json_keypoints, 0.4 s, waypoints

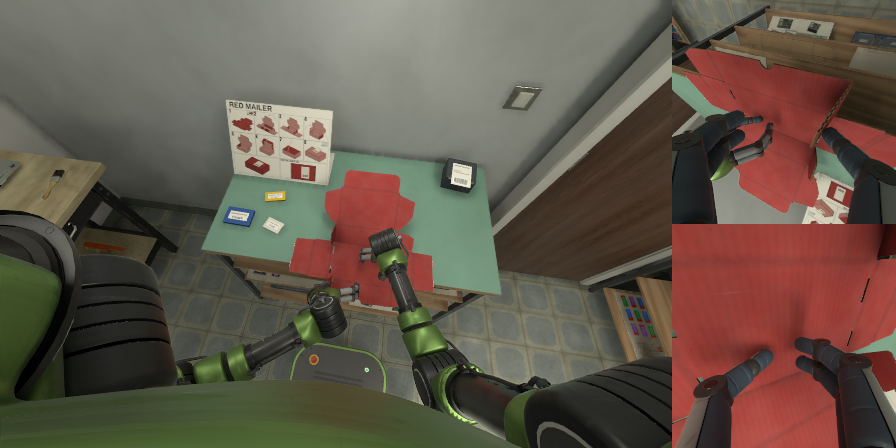R 479 -43 27, 17 40 -90, -9 92 39, 23, tips 0 -21 145, 12 20 147, -12 20 147. L 346 40 80, 57 -34 -75, 9 93 -35, 85, tips 0 52 146, 12 -51 147, -12 -51 147. Base. Camera 92 14 935, 49 8 -87, 17 -99 0
{"right": {"points": [457.9, -90.8, 135.7, 480.4, -63.0, 19.1, 476.6, -23.3, 35.8], "thumb": [0.0, -20.6, 145.3], "index": [11.5, 19.8, 146.7], "middle": [-11.5, 19.8, 146.7]}, "left": {"points": [278.2, 81.1, 169.8, 351.1, 89.1, 61.1, 341.4, -9.0, 98.5], "thumb": [0.0, 51.6, 145.8], "index": [11.5, -50.9, 146.7], "middle": [-11.5, -50.9, 146.7]}, "base": [0.0, 0.0, 0.000]}

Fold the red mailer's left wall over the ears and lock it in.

{"right": {"points": [456.5, -93.7, 123.3, 479.6, -79.7, 0.8, 473.6, -12.5, 29.2], "thumb": [0.0, -49.5, 148.3], "index": [11.5, 20.2, 146.9], "middle": [-11.5, 20.2, 146.9]}, "left": {"points": [280.0, 84.9, 172.4, 352.7, 93.0, 63.6, 342.9, -5.1, 100.9], "thumb": [0.0, 51.0, 145.9], "index": [11.5, -51.3, 146.6], "middle": [-11.5, -51.3, 146.7]}, "base": [0.6, 0.1, 0.000]}
